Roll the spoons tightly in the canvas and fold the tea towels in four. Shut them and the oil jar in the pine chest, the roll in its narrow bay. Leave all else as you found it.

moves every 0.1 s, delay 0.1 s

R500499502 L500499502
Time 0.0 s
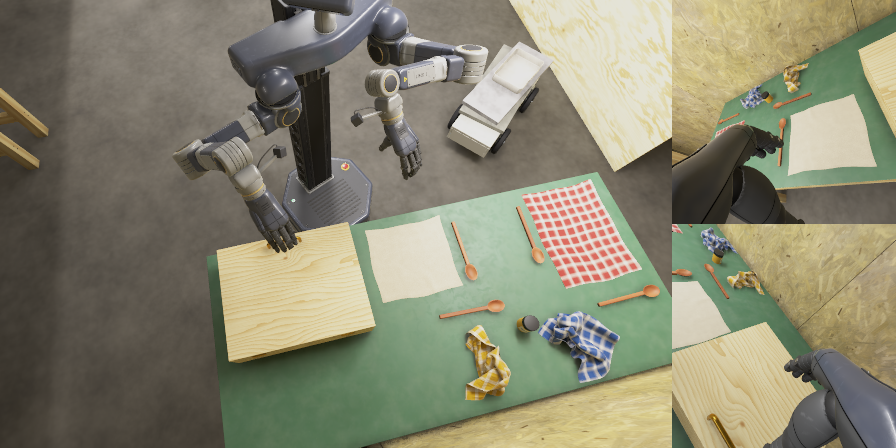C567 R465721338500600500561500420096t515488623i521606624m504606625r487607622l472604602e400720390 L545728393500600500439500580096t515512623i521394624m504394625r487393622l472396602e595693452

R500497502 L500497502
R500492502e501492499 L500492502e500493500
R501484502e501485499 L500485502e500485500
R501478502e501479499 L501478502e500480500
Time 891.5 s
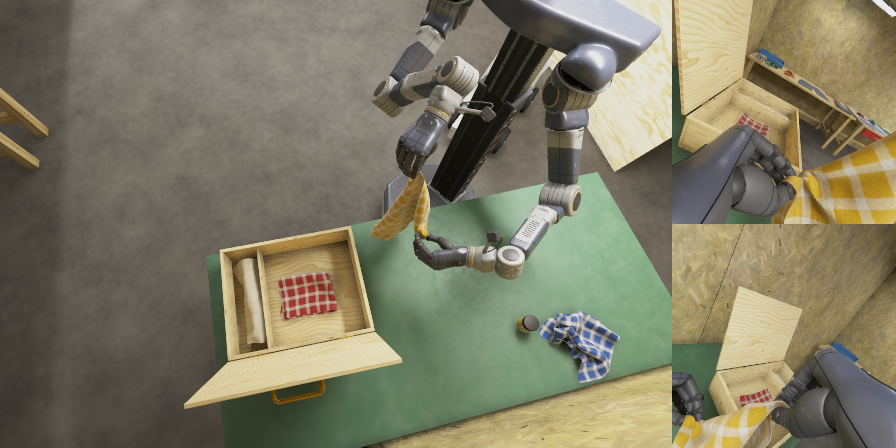C567 R550693362489593465438466429000t513538625i517550625m503549626r487547622l473549610e543714442 L562740338446538575581500558004t515462624i521444625m504443625r488443622l472442609e666737368

Lt500506500i500494500m500495500r500495500l500494500
Lt500504500i500496501
hold
hold
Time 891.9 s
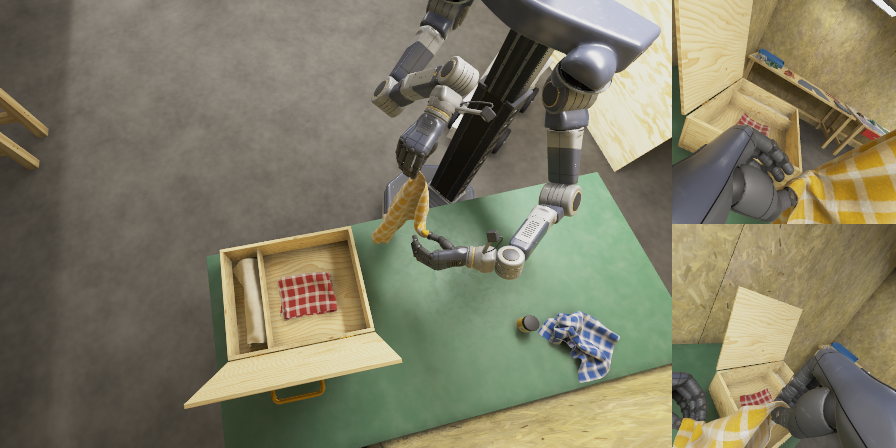C567 R550693362489593465438466429000t513538625i517550625m503549626r487547622l473549610e543714442 L562740338446538575581500558015t515468624i521438625m504438625r488438622l472436609e666737368

Lt500504500i500497500m500497500r500497500l500497500
L501500500
L501500498t500506500i500495500m500495500r500495500l500495500
L501500498r500496500
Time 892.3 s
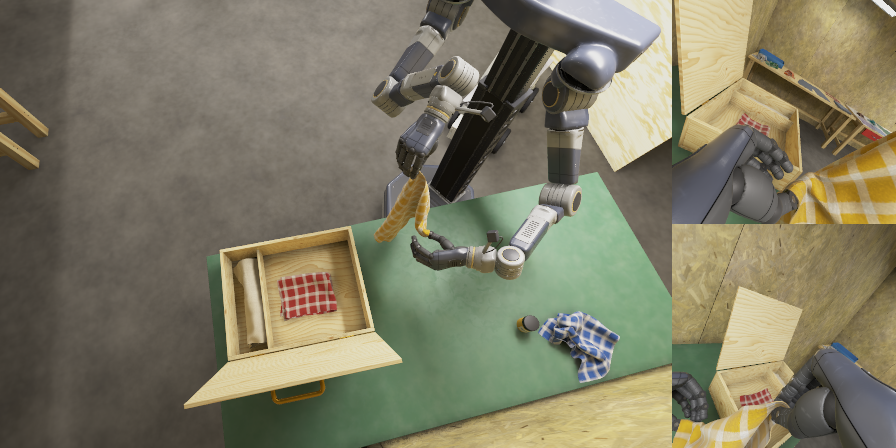C567 R550693362489593465438466429000t513538625i517550625m503549626r487547622l473549610e543714442 L562741338446538575581500558021t515471624i521435626m504435625r488435622l472433609e666737368

L503501497t500505500i500496500m500495500r500495500l500495500
L505502493
L507502490t500504500i500496500m500496500r500496500l500496500
L508502489
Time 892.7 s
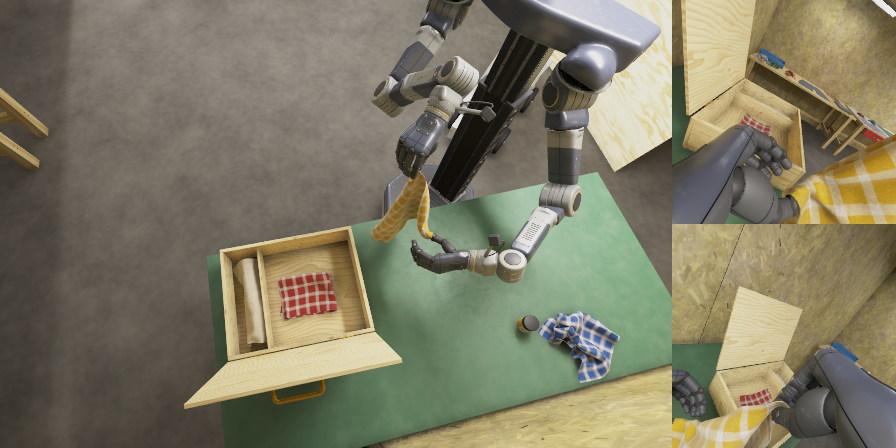C567 R550693362489593465438466429000t513538625i517550625m503549626r487547622l473549610e543714442 L563741334446538575581500558032t515476624i521430626m504430625r488429622l472428609e665736367

L508500488
L508497488
L508495487e500491491
L508495486e500489490
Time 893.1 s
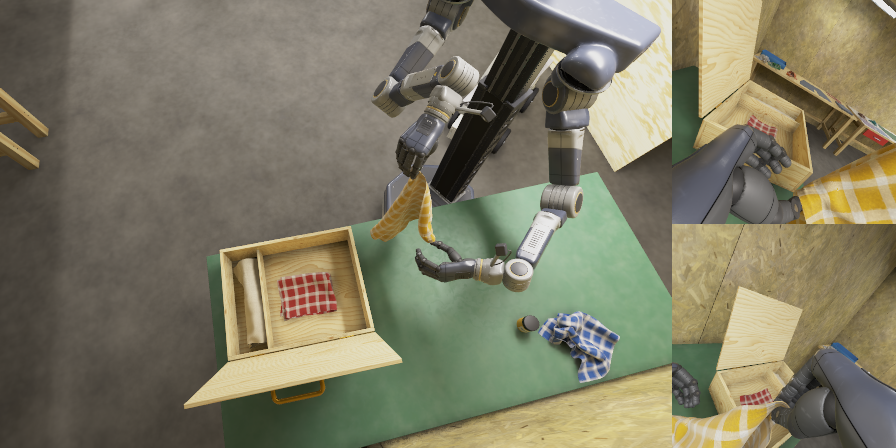C567 R550693362489593465438466429000t513538625i517550625m503549626r487547622l473549610e543714442 L567742329446538575581500558036t515478624i521428626m504428625r487427622l472426609e665734365

L506496489
L503497496
hold
hold
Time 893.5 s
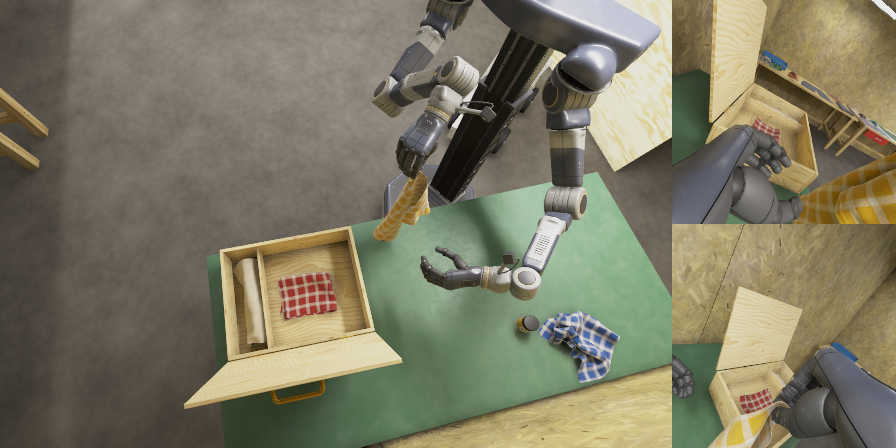C567 R550693362489593465438466429000t513538625i517550625m503549626r487547622l473549610e543714442 L569740324446538575581500558036t515479624i521428626m504428625r487427622l472426609e665731362

hold
hold
hold
L499500503
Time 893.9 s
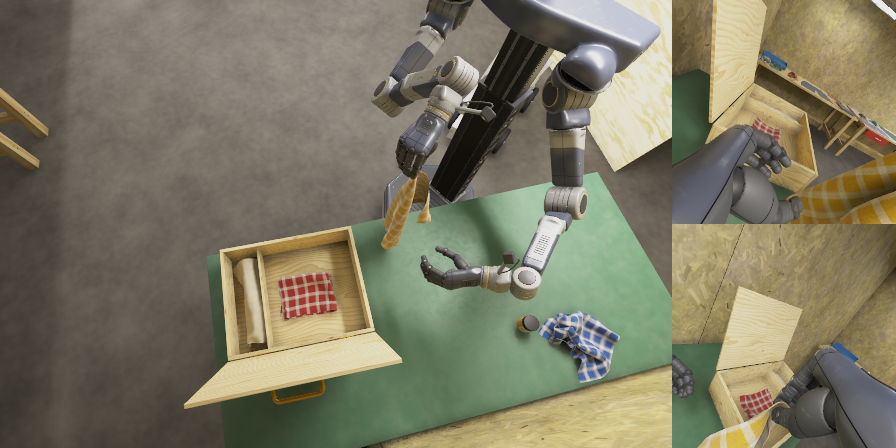C567 R550693362489593465438466429000t513538625i517550625m503549626r487547622l473549610e543714442 L569740324446538575581500558036t515479624i521428626m504428625r487427622l472426609e665731362

hold
hold
hold
hold
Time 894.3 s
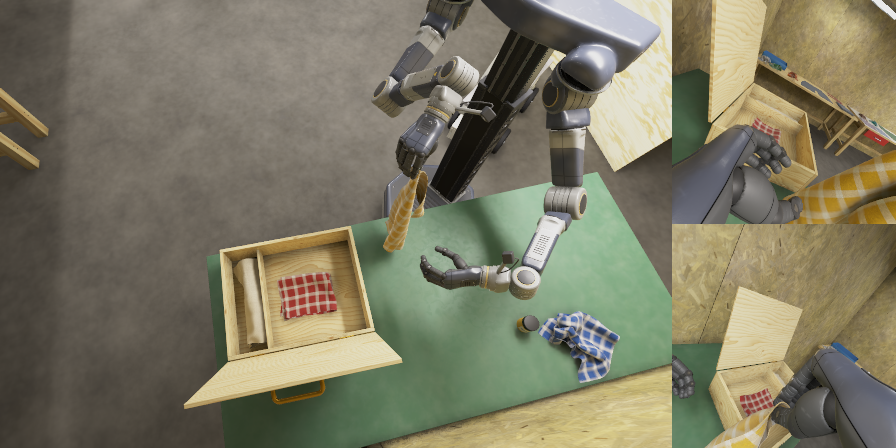C567 R550693362489593465438466429000t513538625i517550625m503549626r487547622l473549610e543714442 L569740325446538575581500558036t515479624i521428626m504428625r487427622l472426609e665731362

hold
hold
hold
hold
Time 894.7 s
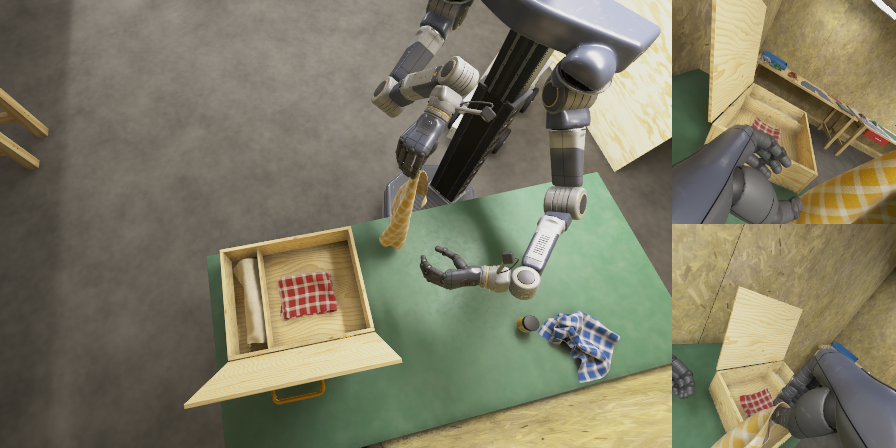C567 R550693362489593465438466429000t513538625i517550625m503549626r487547622l473549610e543714442 L569740325446538575581500558036t515479624i521428626m504428625r487427622l472426609e665731362

hold
hold
hold
hold
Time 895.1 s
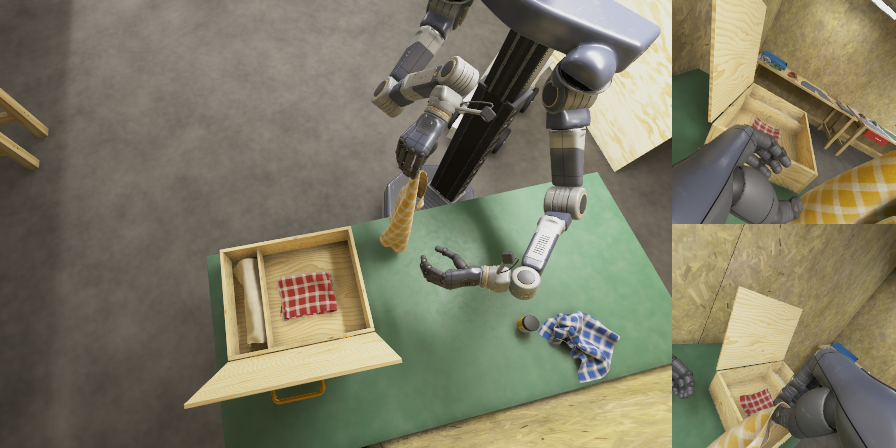C567 R550693362489593465438466429000t513538625i517550625m503549626r487547622l473549610e543714442 L569740325446538575581500558036t515479624i521428626m504428625r487427622l472426609e665731362

hold
hold
hold
hold
